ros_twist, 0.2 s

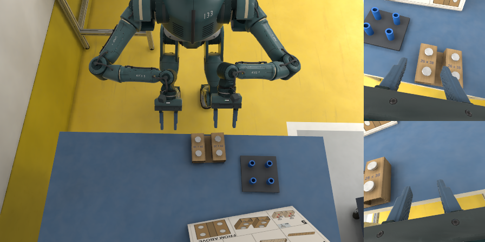R 541 -98 64, 82 0 -58, 0 -100 -1, 45. L 558 127 143, 73 1 -69, 2 -100 -1, 60. Base. Camera 956 -18 1162, -37 -2 -93, -2 100 -2

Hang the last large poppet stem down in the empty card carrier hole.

right_twist: {linear: {x: 0.000, y: 0.000, z: 0.000}, angular: {x: 0.00, y: 0.00, z: 0.00}}
right_gripper: {position: 0.045}
left_twist: {linear: {x: -0.059, y: 0.040, z: 0.044}, angular: {x: 0.00, y: 0.00, z: 0.00}}
left_gripper: {position: 0.060}
cmd_vel: {linear: {x: 0.000, y: 0.000}, angular: {z: 0.00}}
